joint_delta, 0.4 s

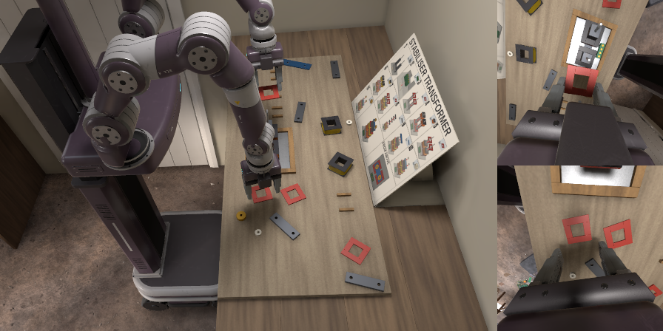R joints 1 31 33 107 13 11 62, 376 -187 75, -2 4 -100, 97 24 -1, 68. L joints -11 9 34 103 19 32 -87, 400 82 207, 3 -18 -98, -99 -12 -1, 55. Torso joints 819. Base. Camera 428 -837 1007, -8 62 -78, 100 1 -9

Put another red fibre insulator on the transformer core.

R499501501501498496503500 L440565540456554447442490 B500500500
